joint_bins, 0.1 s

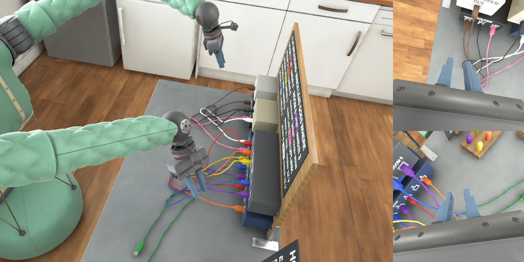R joints 120 27 -125 94 -101 73 -77, 923 -164 150, 47 -33 -82, -59 -81 -1, 22. L joints 118 56 -112 95 90 -72 42, 887 416 213, 39 2 -92, 6 -100 0, 22. Torso joints 451. Camera 960 -644 902, -9 68 -72, 97 22 8

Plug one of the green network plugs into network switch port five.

127 126 126 130 132 145 156 51 128 128 128 128 128 128 128 51 128
